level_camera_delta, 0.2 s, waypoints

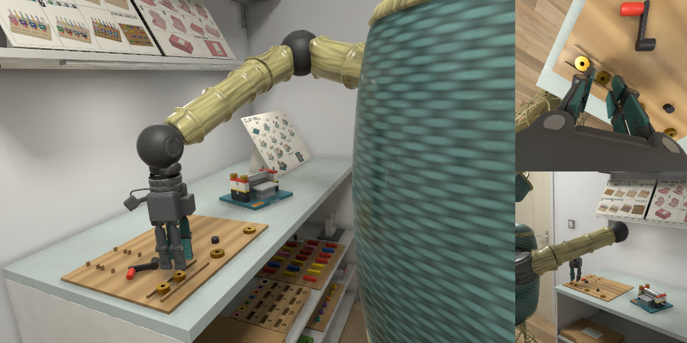R -192 329 650, 0 100 0, 14 0 99, 31. Base. Camera 395, -2 24 97, 100 7 0

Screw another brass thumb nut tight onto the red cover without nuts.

R497515503500500500500 B500500500
